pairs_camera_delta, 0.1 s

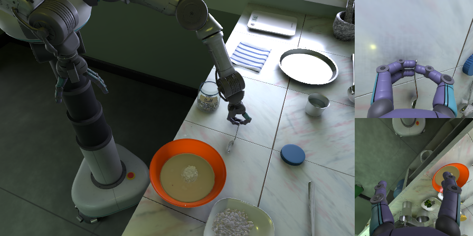R -207 -53 589, 0 64 76, 93 -28 24, 83, tips 0 -50 96, 8 49 97, -8 49 97. L 208 19 902, 30 69 66, 81 18 -56, 0, tips 0 6 84, 8 -3 84, -8 -3 84. Camera 717, 0 -64 -77

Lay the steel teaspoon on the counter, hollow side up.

R: position x=+0 y=+0 z=+0 | L: position x=+0 y=+4 z=+4 rotation rx=+0.0 ry=+0.0 rz=+0.0 thumb thumb_x=+0 thumb_y=-11 thumb_z=-10 index index_x=+0 index_y=+9 index_z=-7 middle middle_x=+0 middle_y=+8 middle_z=-6
